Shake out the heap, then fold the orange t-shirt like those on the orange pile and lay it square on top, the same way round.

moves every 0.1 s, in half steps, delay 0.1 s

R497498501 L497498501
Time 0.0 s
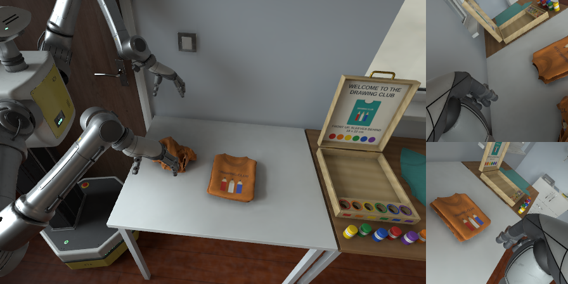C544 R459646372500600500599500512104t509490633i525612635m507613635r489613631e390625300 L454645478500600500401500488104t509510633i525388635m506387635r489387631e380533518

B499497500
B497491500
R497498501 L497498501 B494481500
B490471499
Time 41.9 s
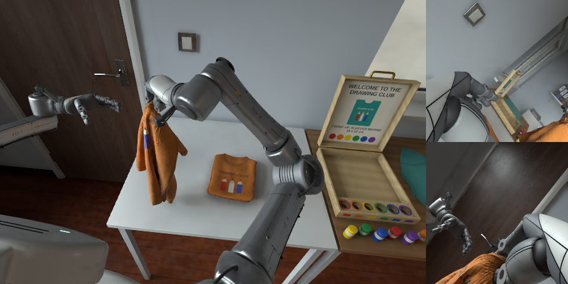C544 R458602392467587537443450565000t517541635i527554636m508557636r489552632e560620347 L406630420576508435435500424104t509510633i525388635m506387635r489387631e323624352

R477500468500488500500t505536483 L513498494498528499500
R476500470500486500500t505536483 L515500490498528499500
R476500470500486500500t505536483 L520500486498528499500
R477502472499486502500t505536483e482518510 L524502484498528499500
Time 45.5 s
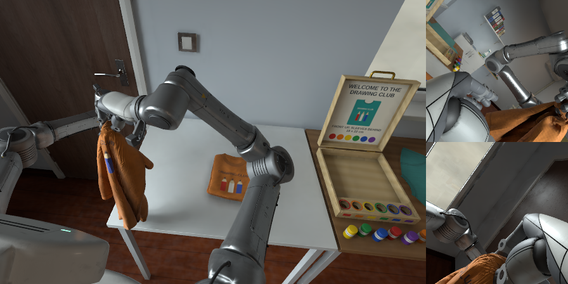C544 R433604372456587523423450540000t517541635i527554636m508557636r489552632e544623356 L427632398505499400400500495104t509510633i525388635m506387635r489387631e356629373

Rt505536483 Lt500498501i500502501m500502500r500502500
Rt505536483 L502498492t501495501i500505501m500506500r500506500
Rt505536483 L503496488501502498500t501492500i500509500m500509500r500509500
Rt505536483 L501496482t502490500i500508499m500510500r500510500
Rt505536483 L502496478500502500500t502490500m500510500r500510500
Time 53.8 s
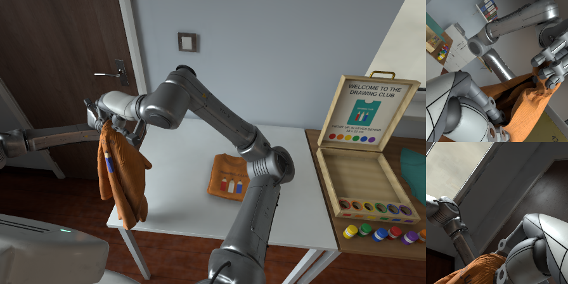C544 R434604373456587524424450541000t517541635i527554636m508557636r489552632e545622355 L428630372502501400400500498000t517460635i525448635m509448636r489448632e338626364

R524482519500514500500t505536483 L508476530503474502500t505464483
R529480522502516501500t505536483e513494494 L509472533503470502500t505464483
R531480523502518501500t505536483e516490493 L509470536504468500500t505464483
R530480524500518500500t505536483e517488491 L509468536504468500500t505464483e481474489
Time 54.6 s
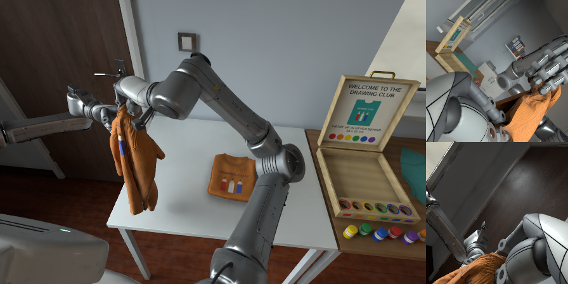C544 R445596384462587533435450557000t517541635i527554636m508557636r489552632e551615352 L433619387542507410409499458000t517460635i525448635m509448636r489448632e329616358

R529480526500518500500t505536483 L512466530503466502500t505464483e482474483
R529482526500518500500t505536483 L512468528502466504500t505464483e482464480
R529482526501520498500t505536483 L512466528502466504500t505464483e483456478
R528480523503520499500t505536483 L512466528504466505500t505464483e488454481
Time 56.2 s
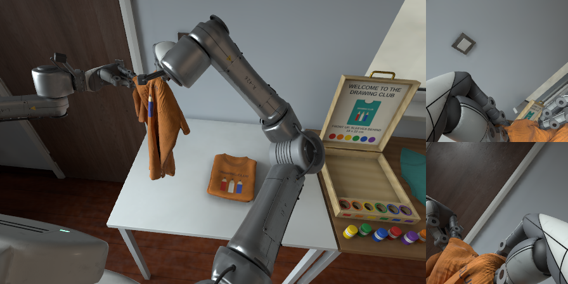C544 R467583407483587547471450582000t517541635i527554636m508557636r489552632e554600349 L445594414595522479478498402000t517459635i525448635m509448636r489448632e323586344

R523484525501518498500t505536483 L518464517502468504500t505464483e516498516
R522484522503516499500t505536483 L517468515502472504500t505464483e517506522
R518486517502512501500t505536484 L515474511502478504500t505464483e517510522
R513490513500508500500t505536484 L512480507501484503500t505464483e517506519
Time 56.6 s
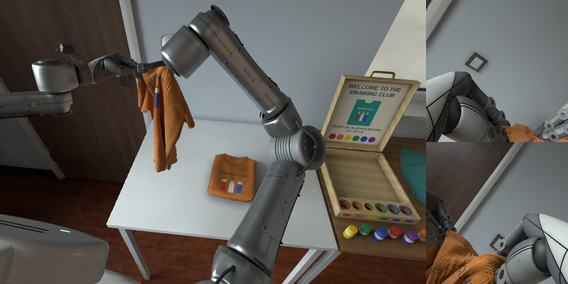C544 R472580413489587549481450584000t517541635i527554636m508557636r489552632e553597348 L448587419597525500500500400000t517459635i525448635m509448636r489448632e325585346

R508494507500506500500t505536483 L508488502499490502500t505464483e511506513
Rt505536483 Lt505464483e507504509
Rt505536483 Lt505464483
Rt505536483 Lt505464483
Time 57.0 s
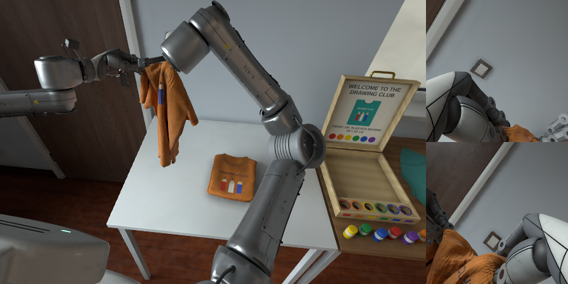C544 R474579416491587549485450585000t517541635i527554636m508557636r489552632e552596348 L450585421596526508508500400000t517459635i525448635m509448636r489448632e327586348

Rt505536483 Lt505464483
Rt505536483 Lt505464483
Rt504535484i493481491 Lt505464483
Rt502520492i497495498m498500498r499510502 Lt505464483
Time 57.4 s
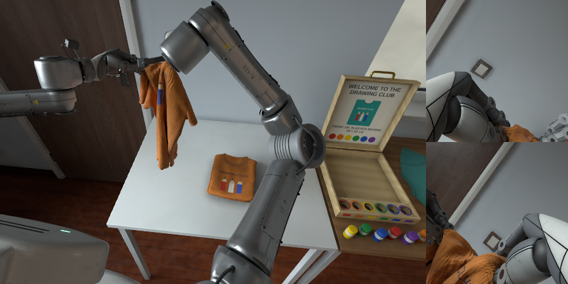C544 R474579416491587549485450585000t517541635i527554636m508557636r489552632e552596348 L450585420596526508508500400000t517459635i525448635m509448636r489448632e327586348

Rt497489499i500519502m499518501r499530503 Lt505464483
Rt495470500i499539500m499537499r500542501 Lt505464483
Rt493459499i501539499m499535499r501530499 Lt505464483
Rt495471499i498521498m499521498r501513497 Lt505464483
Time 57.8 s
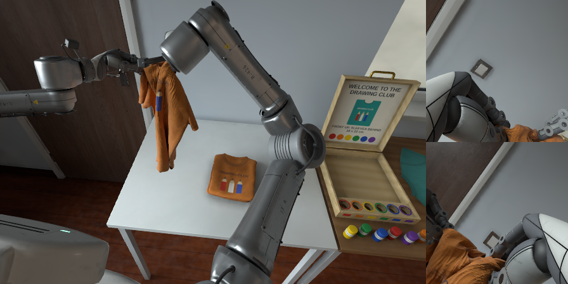C544 R474579416491587549485450585024t516533635i527572638m507574637r488579635e552596348 L450585420596526508508500400000t517459635i525448635m509448636r489448632e327586348

Rt498488498i498509498m500508499r500507498 Lt505464483
Ri498502499 Lt505464483
Rt500501500m500501500 Lt505464483
Lt505464483
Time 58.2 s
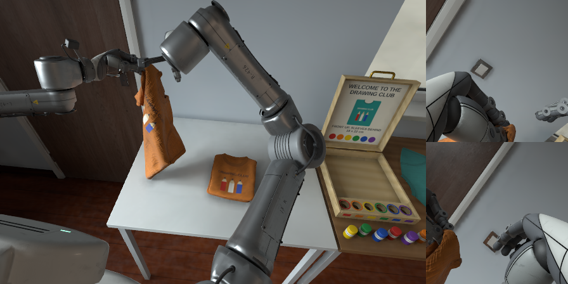C544 R474579416491587549485450585075t511505634i525596635m507596635r489596632e552596348 L450585420596526508508500400000t517459635i525448635m509448636r489448632e327586348

Lt505464483
Lt505464483
Lt505464483
Lt505464483
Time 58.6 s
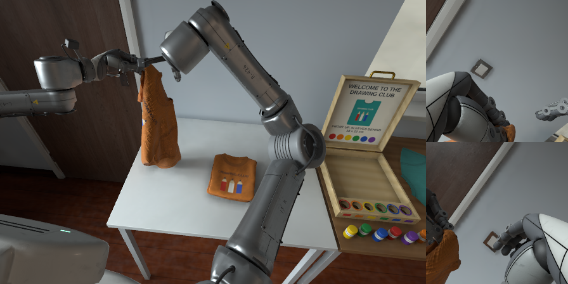C544 R474579416491587549485450585075t511506634i524596635m506596635r489597632e552596348 L450585420596526508508500400000t517459635i525448635m509448636r489448632e327586348

Lt505464483
Lt505464483
Lt505464483
Lt505464483
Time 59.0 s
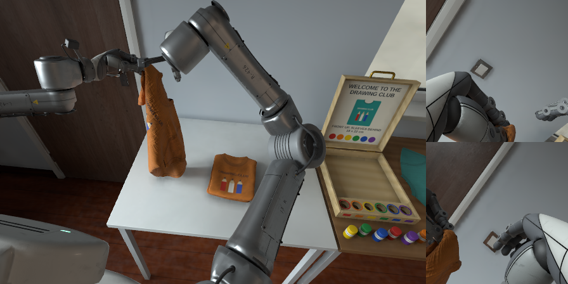C544 R474579416491587549485450585075t511506634i524596635m506596635r489597632e552596348 L450585420596526508508500400000t517459635i525448635m509448636r489448632e327586348

Lt505464483
Lt505464483
Lt505464483
Lt505464483
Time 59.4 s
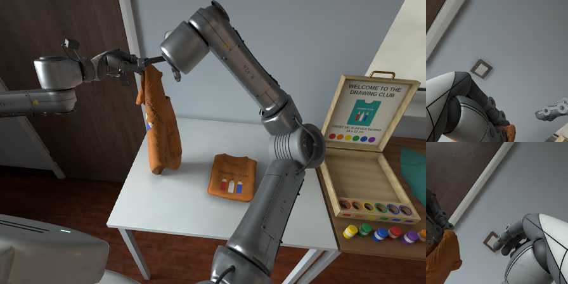C544 R474579416491587549485450585075t511506634i524596635m506596635r489597632e552596348 L450585420596526508508500400000t517459635i525448635m509448636r489448632e327586348

Lt505464483
Lt505464483
Lt505464483
Lt505464483
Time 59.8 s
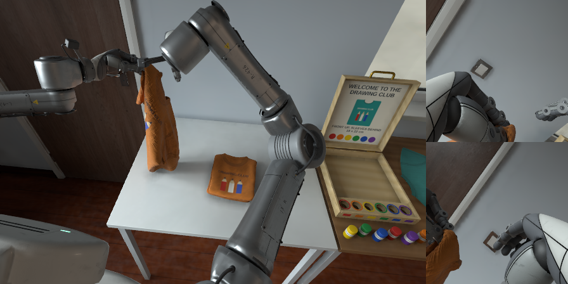C544 R474579416491587549485450585075t511506634i524596635m506596635r489597632e552596348 L450585420596526508508500400000t517459635i525448635m509448636r489448632e327586348

R502498497 Lt505464483
R513496494 L501496498501498503500t505464483
R526494492 L503494499501496505500t505464483
R545492487 L505490499499494509500t505464483
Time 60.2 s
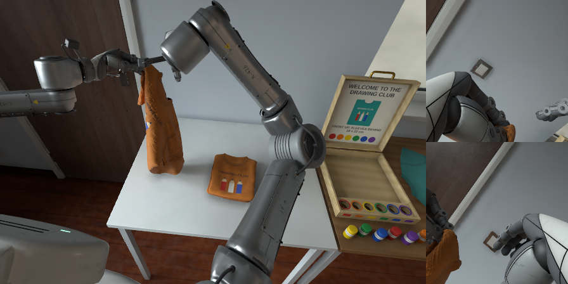C544 R475579415491587549485450585075t511506634i524596635m506596635r489597632e554596347 L450584421596527509509500400000t517459635i525448635m509448636r489448632e328585348

R560490484 L508488498497494512500t505464483
R576490482 L508484498497492517500t505464483
R581490480 L510482499500490521500t505464483
R568494482498502508500 L510484499504492525500t505464483
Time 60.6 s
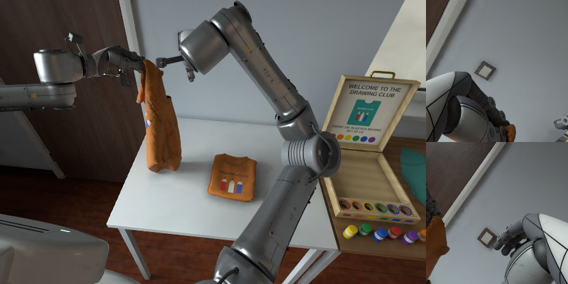C544 R486577413491586549485450585075t511506634i524596635m506596635r489597632e561597343 L451583421593535512513500401000t517459635i525448635m509448636r489448632e330579347

R549498484496502519500e532530482 L507486500508496526500t505464483
R533504487492502525500 L504486500511500525500t505464483
R528508488492502530500 L504488500511502525500t505464483
R528512488492502530500 L506490497513504526500t505464483e525466494
